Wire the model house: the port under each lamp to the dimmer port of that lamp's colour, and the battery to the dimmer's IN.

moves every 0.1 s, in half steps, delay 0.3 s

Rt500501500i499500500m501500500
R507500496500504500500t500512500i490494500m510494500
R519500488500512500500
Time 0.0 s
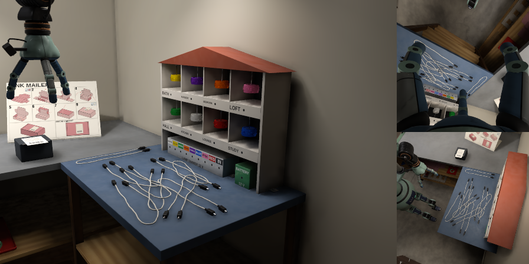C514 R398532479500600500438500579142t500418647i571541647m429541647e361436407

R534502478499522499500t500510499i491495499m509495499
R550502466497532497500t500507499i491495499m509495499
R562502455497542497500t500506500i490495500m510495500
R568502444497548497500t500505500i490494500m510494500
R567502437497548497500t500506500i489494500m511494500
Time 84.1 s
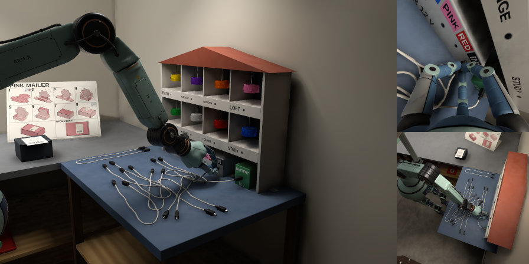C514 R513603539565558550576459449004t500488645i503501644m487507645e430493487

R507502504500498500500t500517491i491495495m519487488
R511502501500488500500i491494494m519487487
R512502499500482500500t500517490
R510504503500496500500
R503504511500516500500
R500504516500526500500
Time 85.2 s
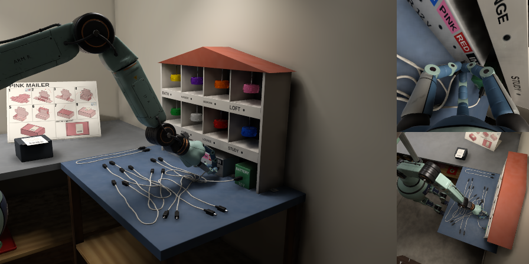C514 R512603540569558544571459443003t500489645i503502644m488507645e429493489

R512506504499494502500
R505506512500516500500
R502504517500528500500
R502506517500526500500
R508506511500504500500
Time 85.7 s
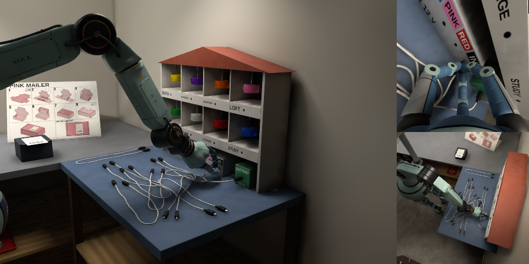C514 R513603539562558553578460453003t500489645i503501644m488507645e431494486

R512506502500486500500
R513506500500484500500
hold
hold
hold
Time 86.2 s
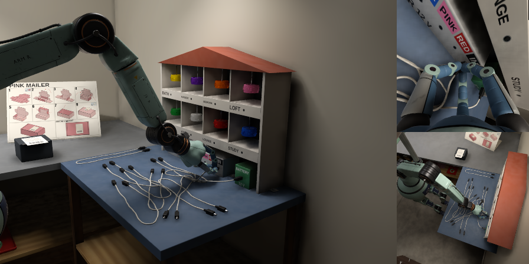C514 R513603540565558549575460448003t500489645i503501644m488507645e430493487

hold
R514504503500488500500t500519489i491494495m520484485
R516506500500480500500
R513506505500494500500
R507506513500516500500
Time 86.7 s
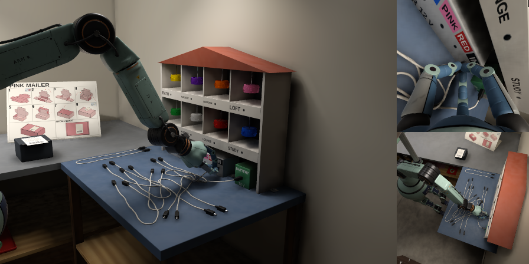C514 R513603540563558552578460452003t500489645i503501644m488507645e431494486

R502506517500528500500
R503506515500526500500
R507506508497506501500
R511506501497484501500
R515506497500472500500
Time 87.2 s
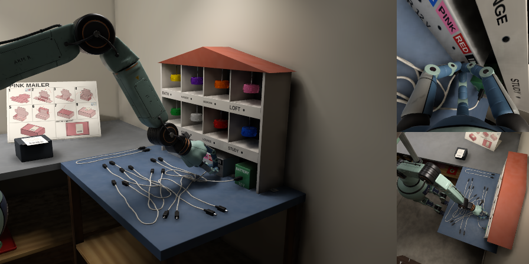C514 R513603541568558545572460443003t500489645i502501644m488507645e429493490

R515508497500474500500
R511508501500494500500
R507506508500516500500
R503506515500528500500
R503506515500526500500t500520488i491494494
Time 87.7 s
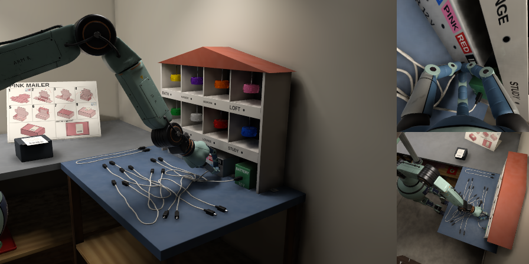C514 R514603540561558554579459454003t500489645i503501644m488506645e431494486

R509508509499506502500
R512506502499484502500m520482484
R517506498500472500500
R517506498500474500500
R514508503500494500500t500516491i483490486m521489487
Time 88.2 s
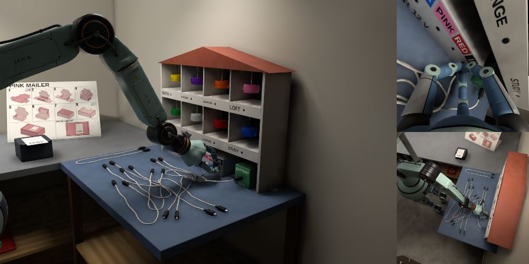C514 R514603540564558550576459449003t500489645i502501644m488507645e430494488

R509508509500514500500
R508508511500516500500
hold
Ri487493490m514485489
Rt500515492i487493490m516486489
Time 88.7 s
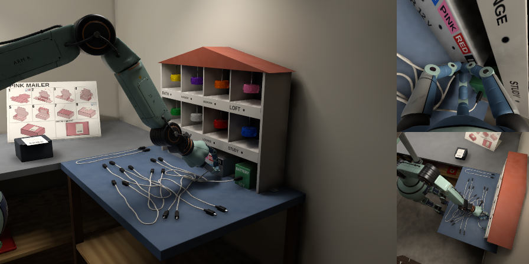C514 R515602541565557550576459449000t500490645i499499642m492509644e430494487

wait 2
R504506502t500513493i490494492m514488490
R502502501t500505497i500500498m506493495
R500502500504498497500t500495501i512507504m496499501
R496502495507498492500t500492502i516509505m492501502
R484502487509500487500t500491502
